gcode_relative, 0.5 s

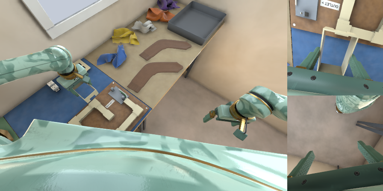R 277 -299 114, -1 0 -100, 0 100 0, 110. L 357 348 112, 0 1 -100, -85 52 1, 72. Base. Camera 92 9 646, 45 6 -89, 14 -99 0

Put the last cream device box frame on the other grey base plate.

T2 G91 G1 X32.3 Y-117.6 Z-3.1 A-0.3 B0.0 C0.5 S61.9
